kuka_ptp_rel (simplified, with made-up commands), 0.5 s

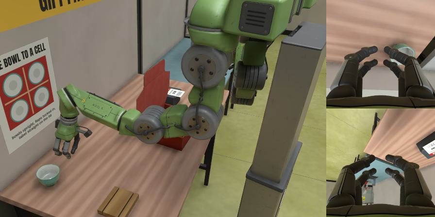R joints 67 -20 48 101 145 131 23, 291 -564 218, 35 -31 -88, 67 74 0, 22, tips 19 -19 146, 18 19 146, -18 19 146, -18 -19 147. L joints 11 -2 56 48 33 -110 -47, 578 306 102, 19 8 -98, -33 94 2, 13, tips 19 15 146, 18 -15 146, -18 -15 147, -18 15 146. Torso joints 775. Base. Camera -201 848 830, 46 -73 -51, -83 -55 3

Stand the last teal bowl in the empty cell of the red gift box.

R: PTP_REL {A1 0.10, A2 0.01, A3 0.00, A4 -0.02, A5 0.06, A6 0.01, A7 -0.07}
L: PTP_REL {A1 4.94, A2 7.83, A3 -3.87, A4 -4.96, A5 -0.09, A6 1.41, A7 -5.00}
L: GRIP(13.5)
